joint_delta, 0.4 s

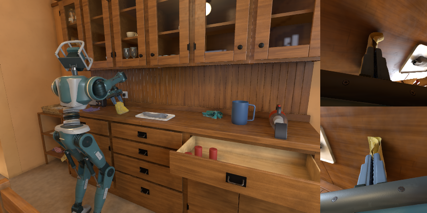R joints 104 -5 -108 79 -81 99 -111, 438 9 296, 8 -43 -90, -17 88 -44, 3. L joints 83 25 -81 77 96 -71 -120, 559 31 295, 9 -44 -89, 16 -88 45, 3. Torso joints 438. Base. Camera -845 -1265 599, 85 49 -20, 50 -87 -3

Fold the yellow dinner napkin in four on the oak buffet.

R460443505442491470511497 L480551490532484487482502 B500500500
